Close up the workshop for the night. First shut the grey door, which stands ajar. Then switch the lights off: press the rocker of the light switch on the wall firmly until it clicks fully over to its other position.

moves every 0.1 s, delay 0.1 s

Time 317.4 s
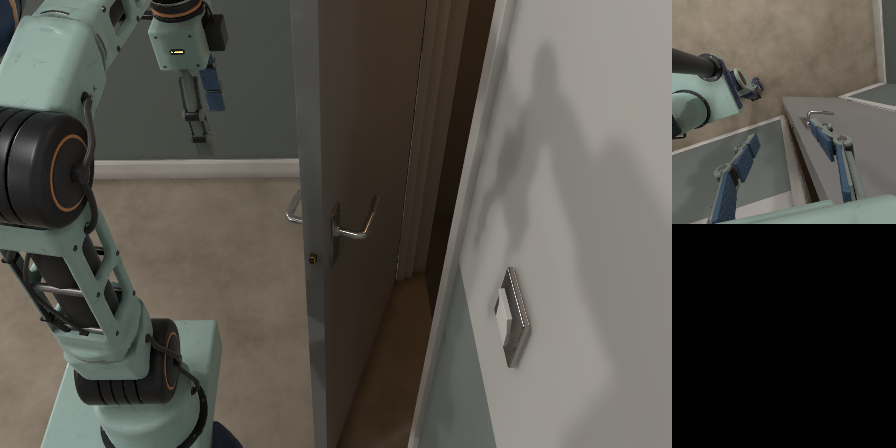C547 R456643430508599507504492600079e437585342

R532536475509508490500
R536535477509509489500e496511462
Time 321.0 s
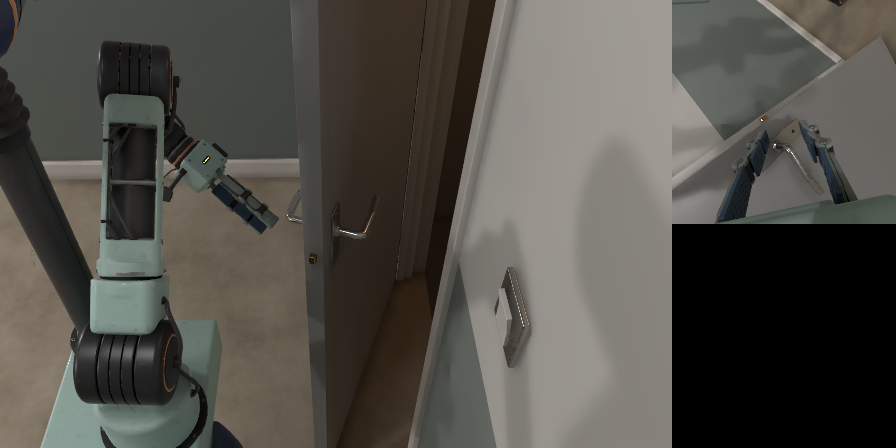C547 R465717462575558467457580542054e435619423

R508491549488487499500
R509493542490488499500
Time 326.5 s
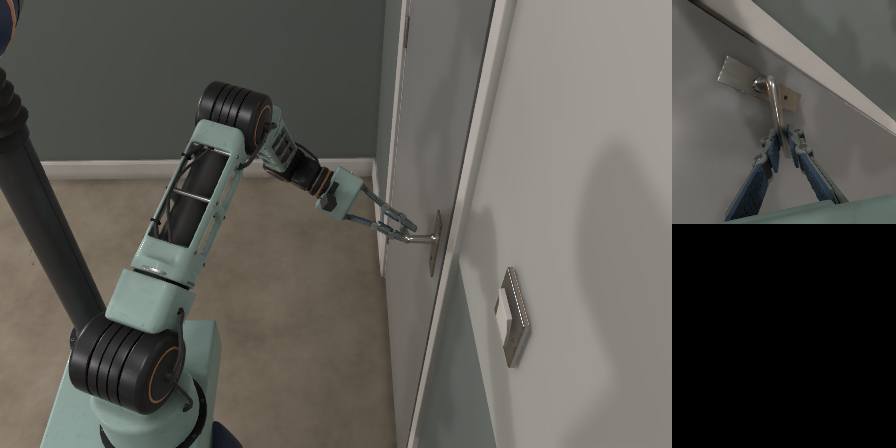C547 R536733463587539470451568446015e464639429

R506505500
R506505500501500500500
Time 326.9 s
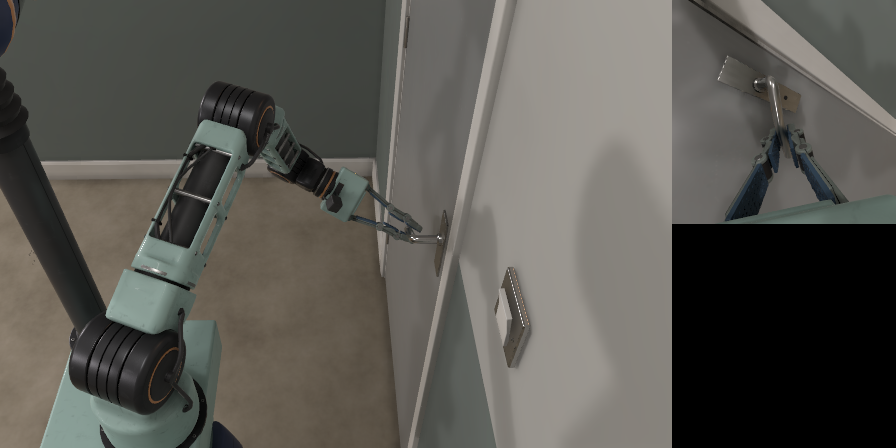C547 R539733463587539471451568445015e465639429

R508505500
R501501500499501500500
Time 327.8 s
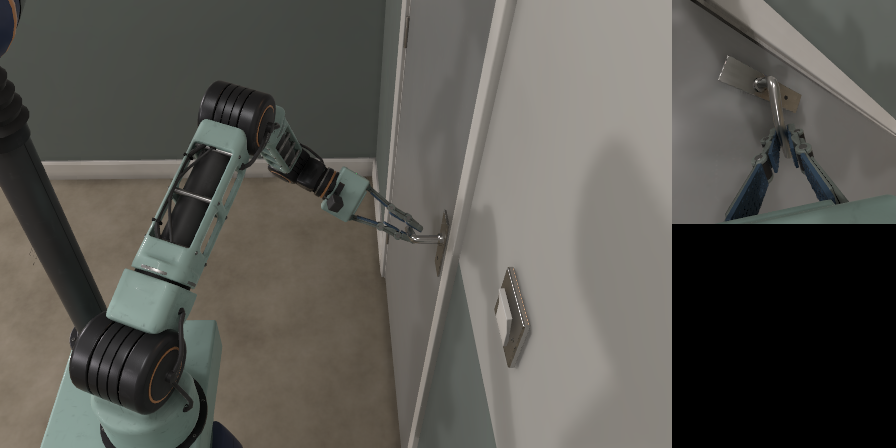C547 R539733463587540472451568445015e465637428

R500492506516500501500
R500491506517500502500
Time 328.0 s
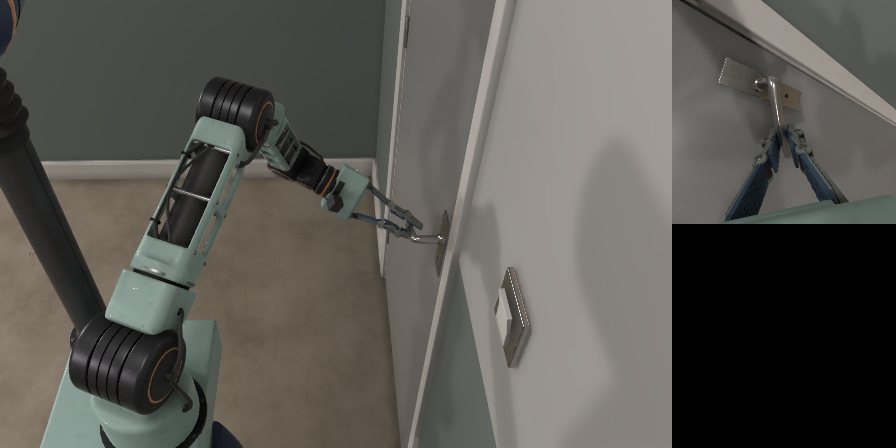C547 R539731465587543476451573453015e465633426

R500490506518500502500
R500490506518500502500
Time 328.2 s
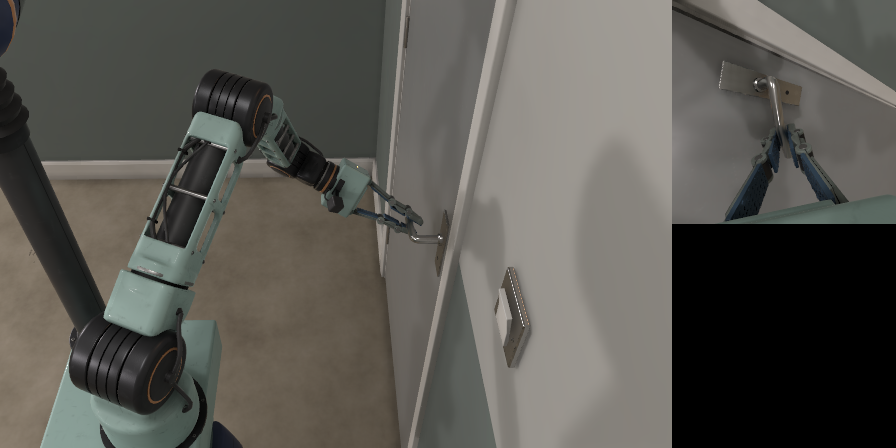C547 R539728466587546482450579463015e465628423

R499491505516500502500
R499492504514500502500
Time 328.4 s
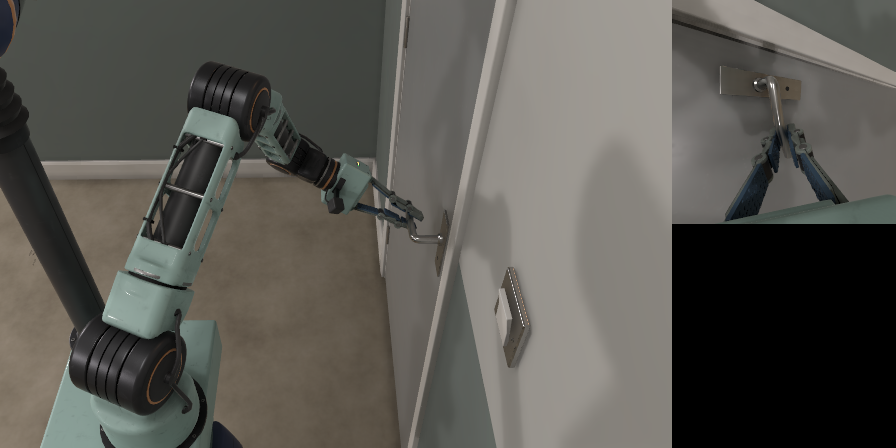C547 R539726466587548487450582471015e465625421

R499494504512501502500
R499495503510501502500
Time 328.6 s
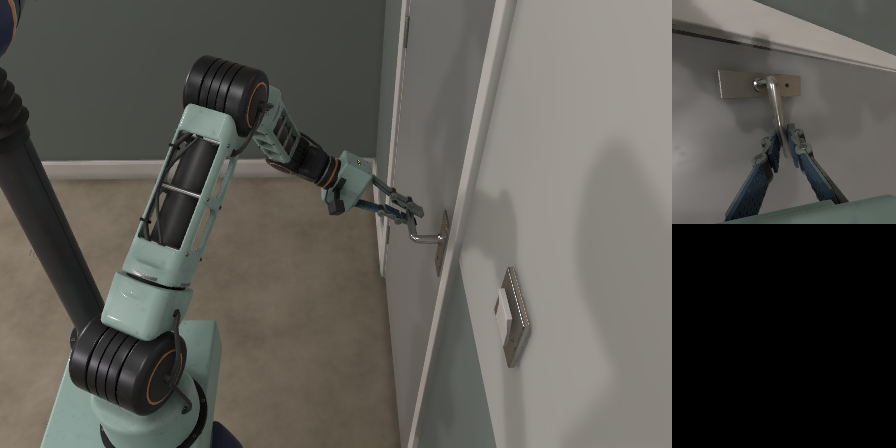C547 R539724467586550494449584482015e464620418

R499497503508500501500
R499498503506500501535
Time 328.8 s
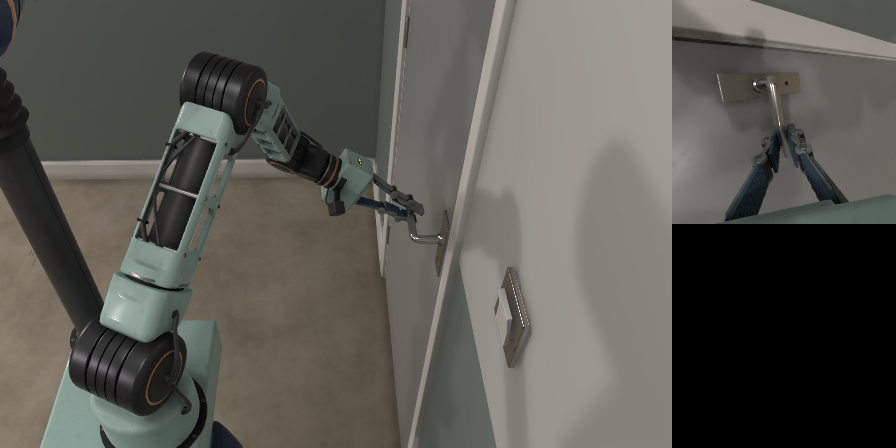C547 R539722467586551497449585488015e464618416

hold
hold
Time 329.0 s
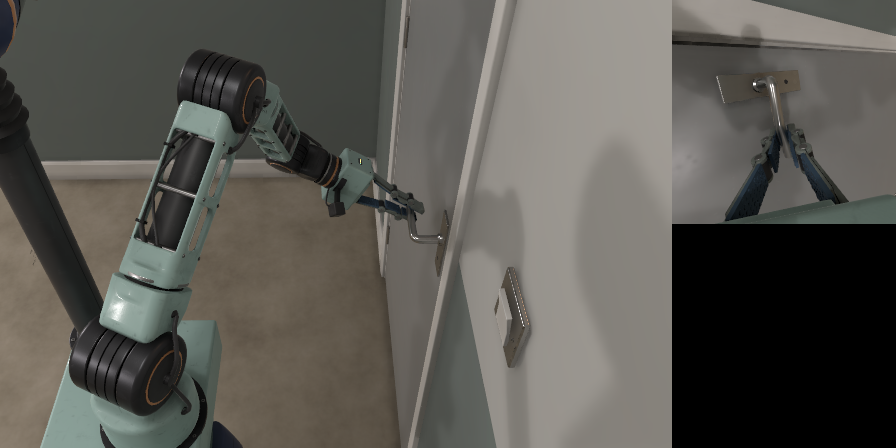C547 R539722468585552499448585491022e464618415

hold
hold
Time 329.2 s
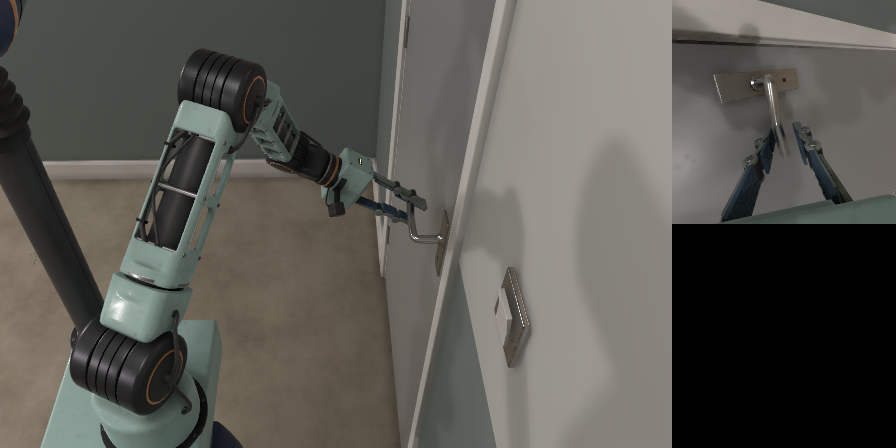C547 R539722468585552499448585491041e464618416

hold
hold
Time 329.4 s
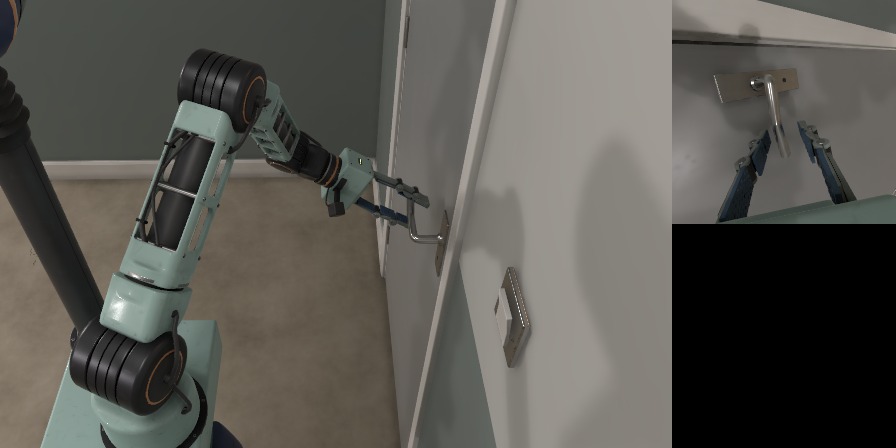C547 R539722468585552499448585491050e464618416

hold
R497497500
R492494499
R484489495501499501500
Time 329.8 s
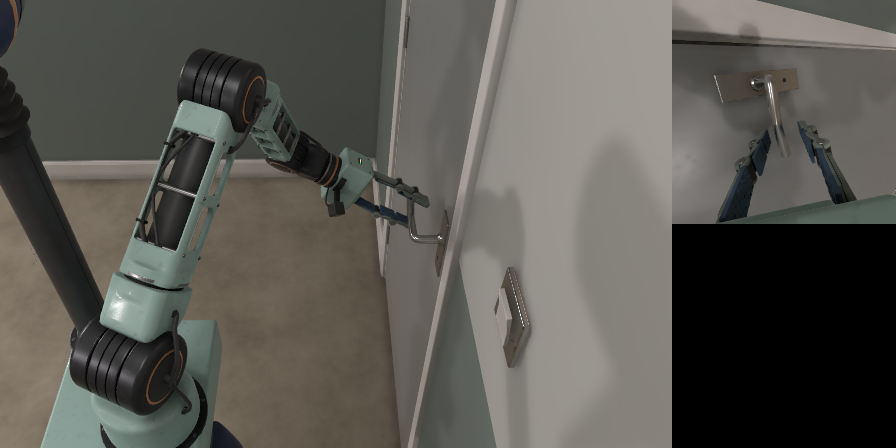C547 R538722468585552499448585491050e464617415

R479485489501498502500
R479481477502497504500
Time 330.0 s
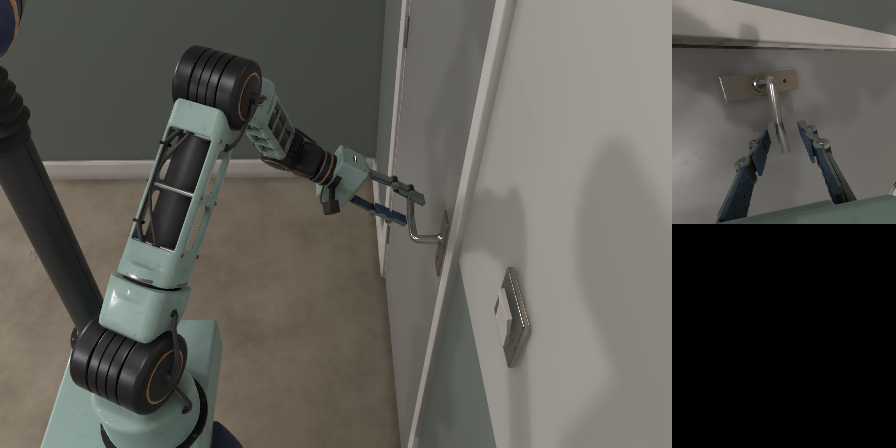C547 R534719466585553500447584491050e461612411

R483480466503496506500
R491481456503496507500
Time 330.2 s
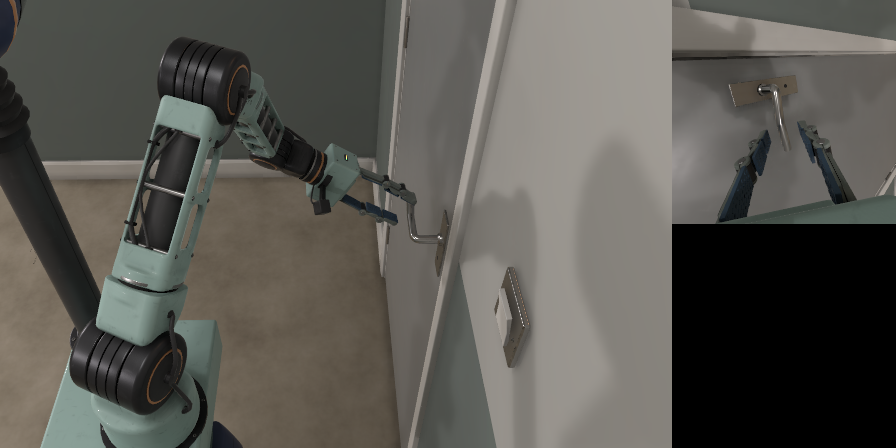C547 R530716463584555503446583491050e460609408

R499483451502498507460
R504486450501499507460
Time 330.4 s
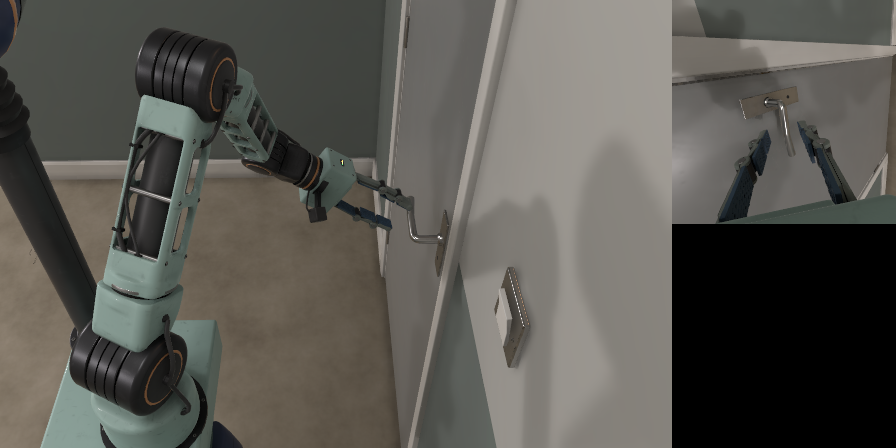C547 R528711453581559507442581491050e458600398

R506486448500500507460
R507486449499502507460
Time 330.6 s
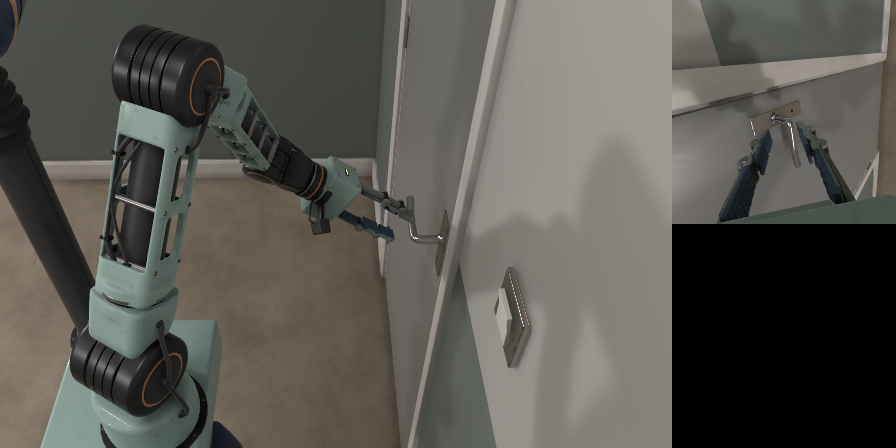C547 R528708442578563509438578491040e456594387

R508485450499503507500
R508484450499503506500
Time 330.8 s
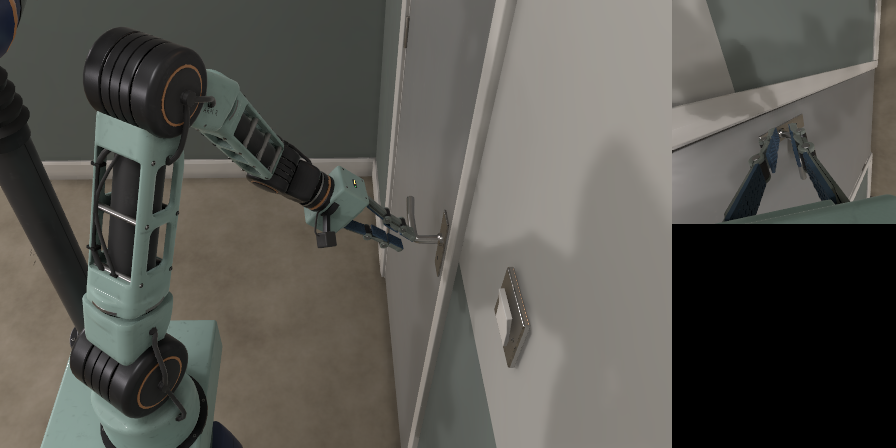C547 R530704428573567508433574492006e450588372

R507482451499503505500
R506480451498503505500
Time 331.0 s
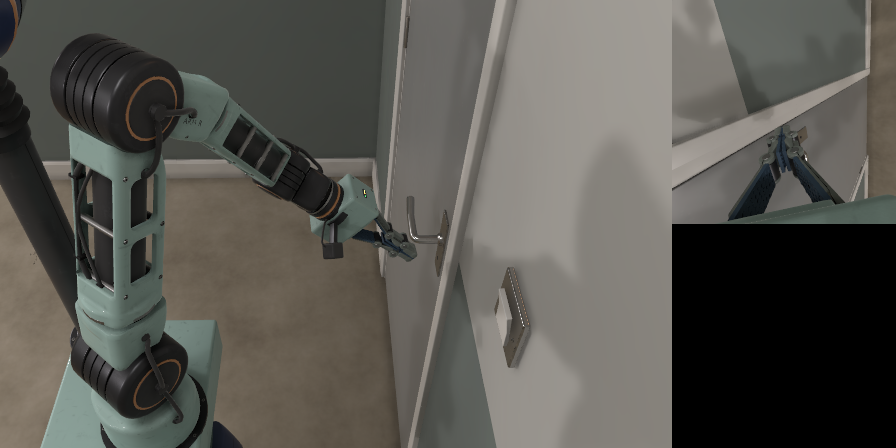C547 R531701417571571506430571493000e445586364

R504479453498503505500
R503476453498504504500
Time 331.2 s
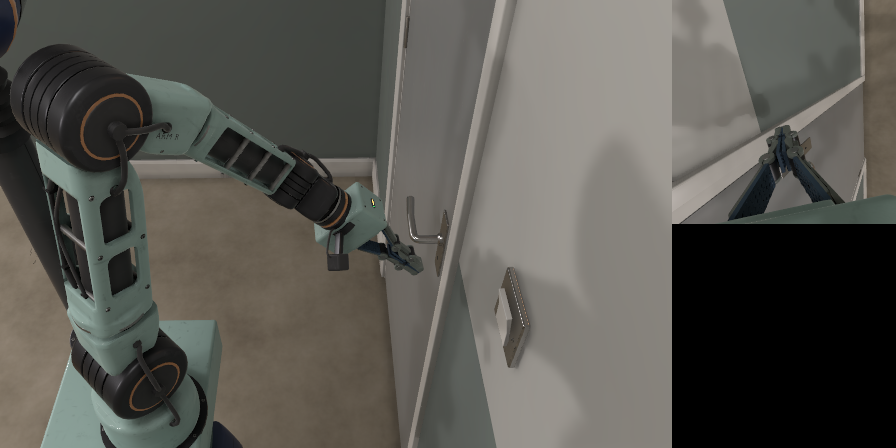C547 R532697409569573505428569493000e442585359

R503472454498504502500
R502470455498503501500
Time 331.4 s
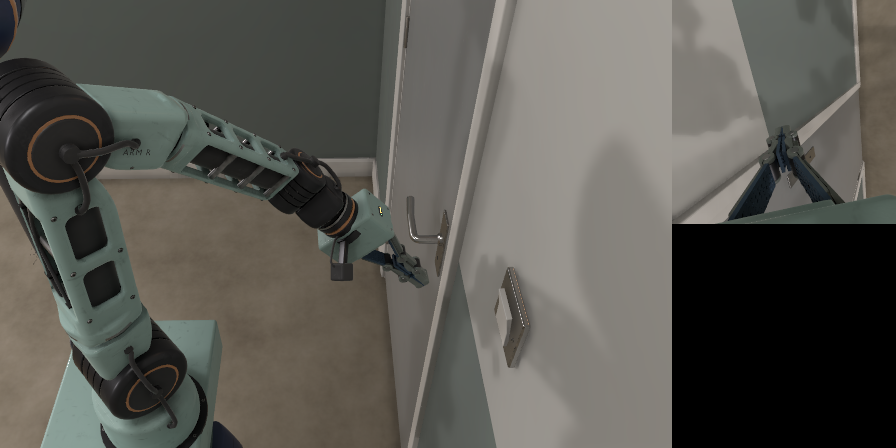C547 R533691396566575502425566495000e432585348

R500469458499503501500
R501466460499503500500e472508465
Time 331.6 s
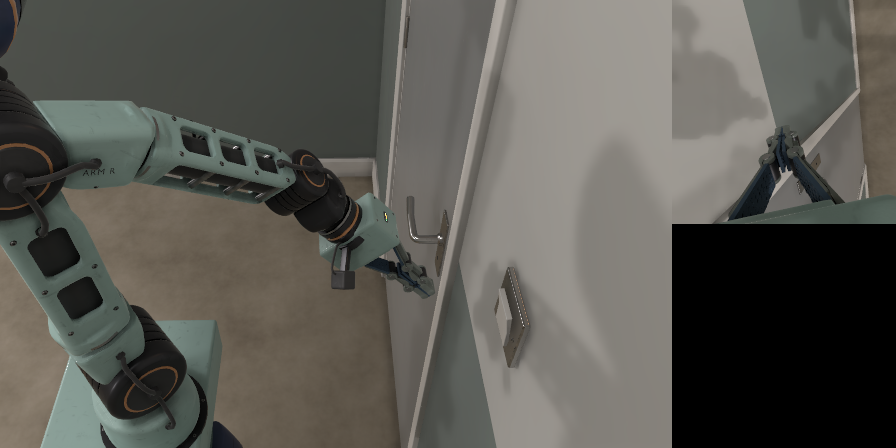C547 R533684387565576500424565496000e425586341

R502464461499502498500e474510465
R504462463499501497500
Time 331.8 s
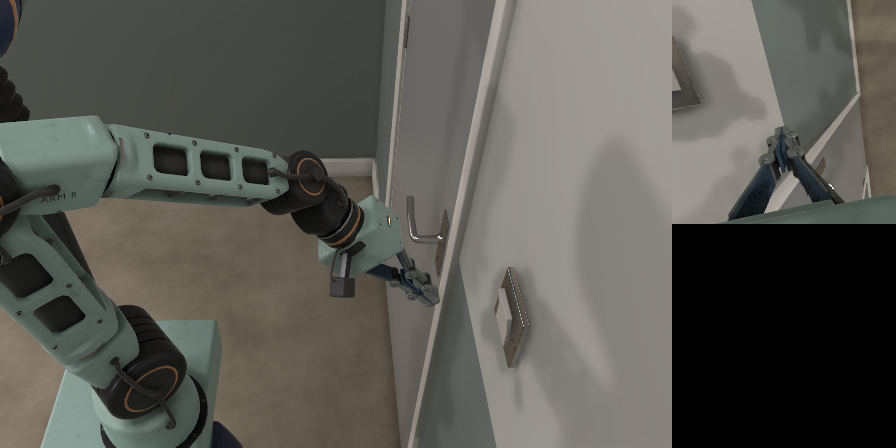C547 R533679380565576500424565497000e422587337

R505461464500501495500
R508462466501500494500
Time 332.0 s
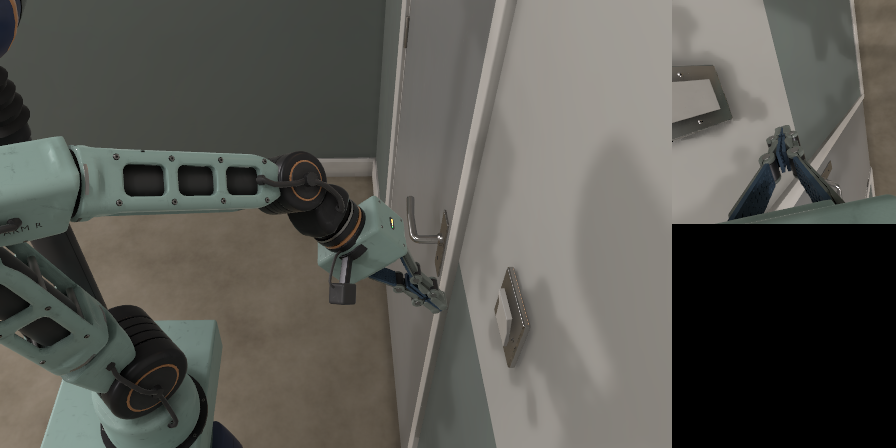C547 R534668370567574499426567498000e413591326

R511464468501500493500
R512470474501499493500
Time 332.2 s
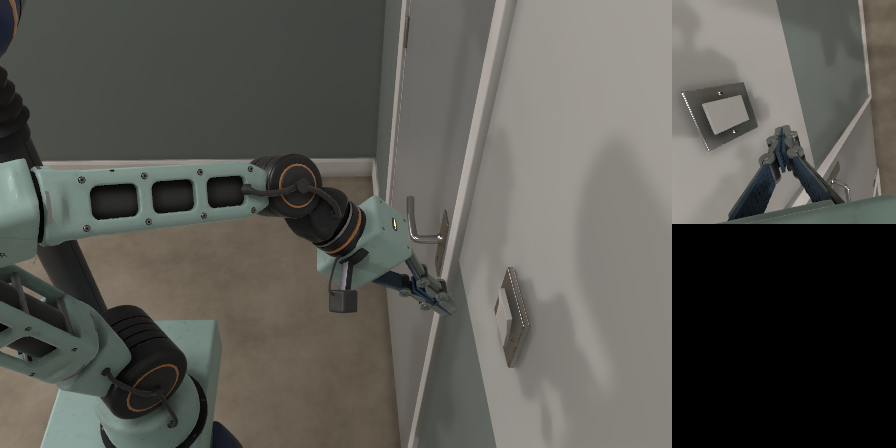C547 R535662364570571500429570498000e411593323

R511475480502499493500
R509483486501499494500
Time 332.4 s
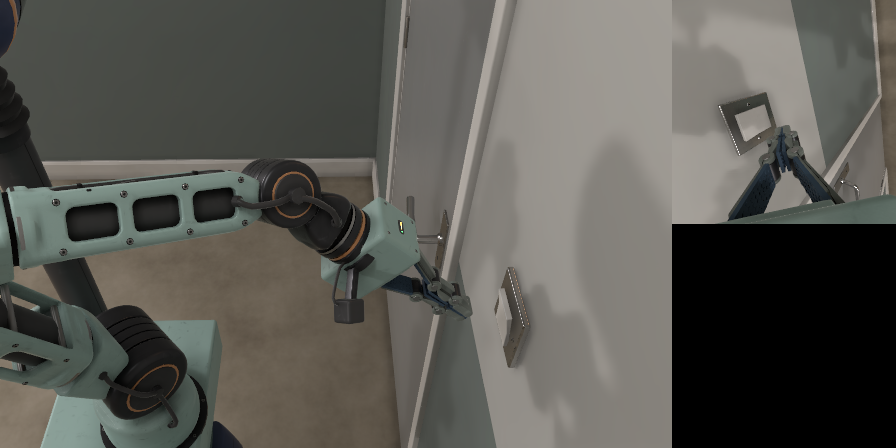C547 R538654357574567503433574499000e407596318

R506489491501499496500
R503495496
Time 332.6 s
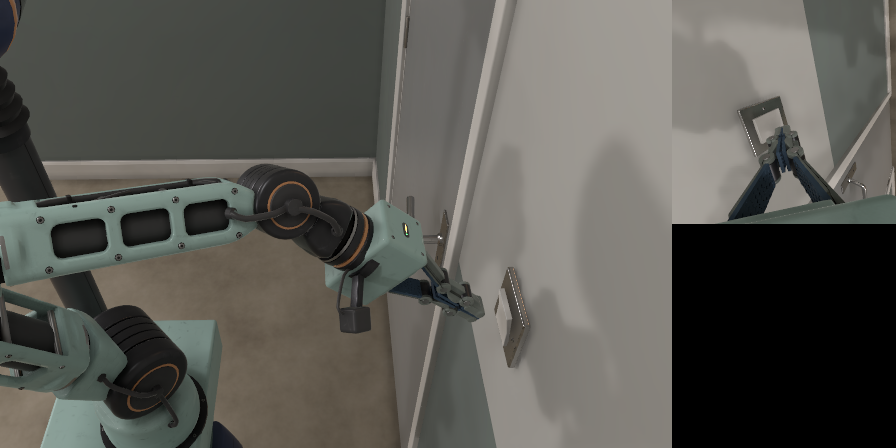C547 R539651355576565504435576499000e406597317

hold
hold
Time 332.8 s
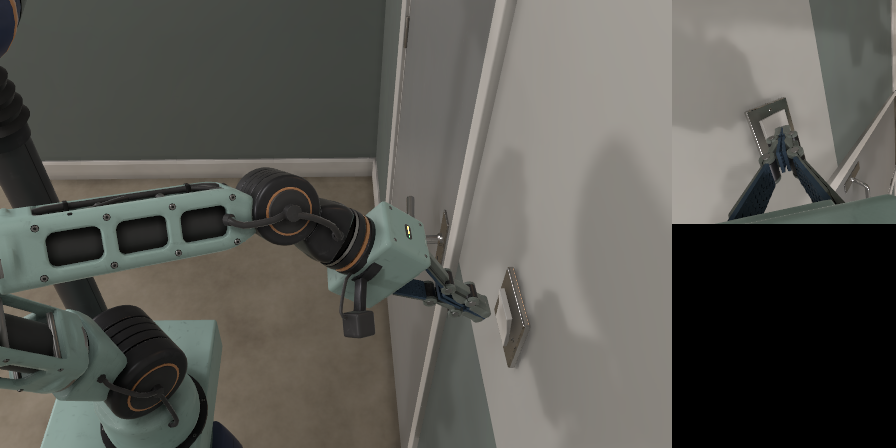C547 R540650354577563505436577499000e406597316

hold
hold
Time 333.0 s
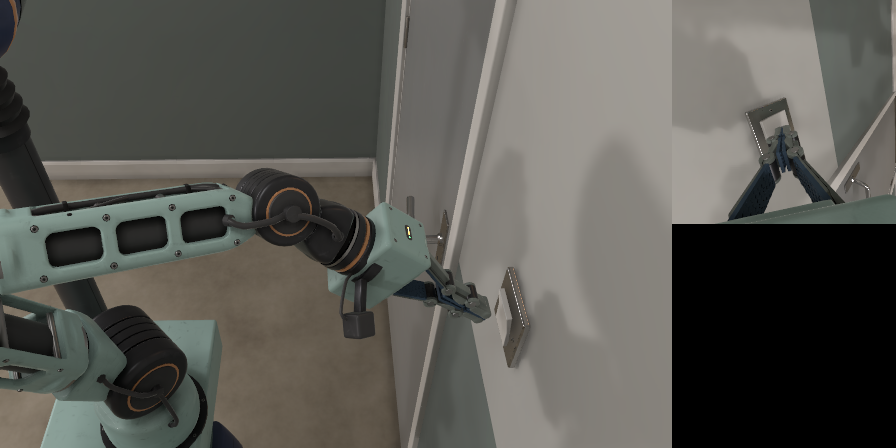C547 R540650354577563505437577499000e406597316

hold
R502500499
R505500499
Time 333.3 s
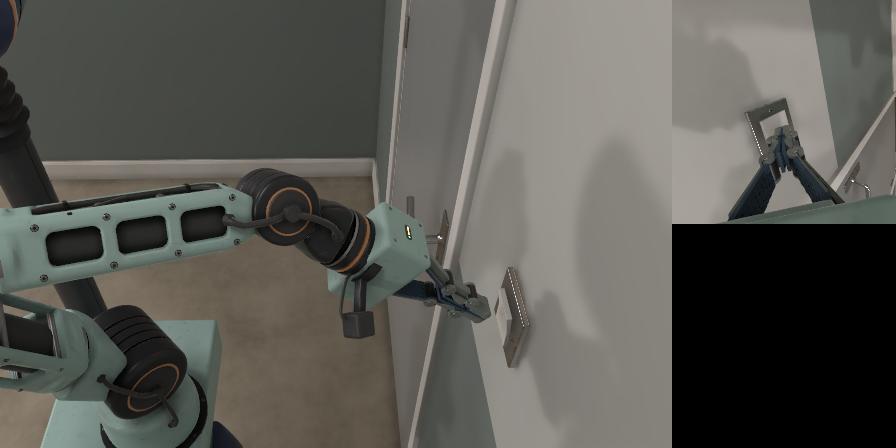C547 R540650354577563504437577499000e406597317

R506499498
R505499498
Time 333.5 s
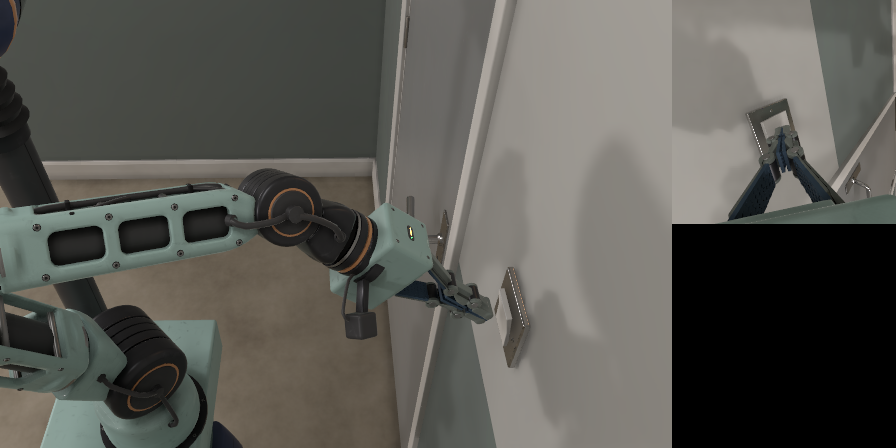C547 R541650354577563504437577499000e407597317

R504499499
R505500500
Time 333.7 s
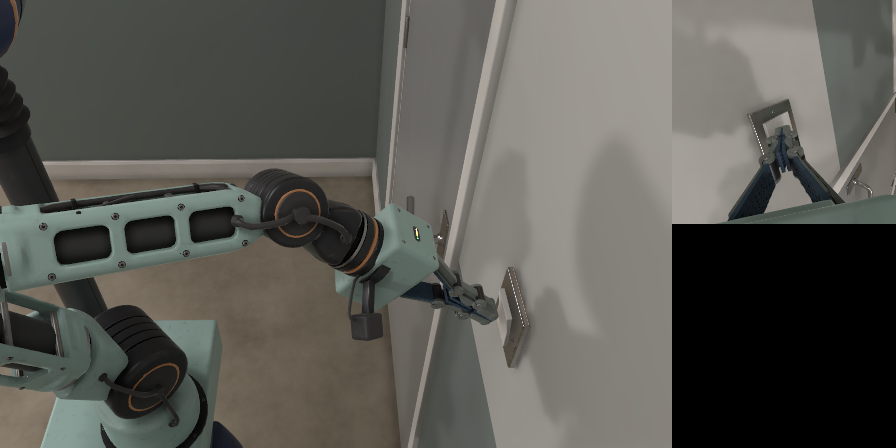C547 R542650353577564504436577499000e407596317

R506500501
R506500500
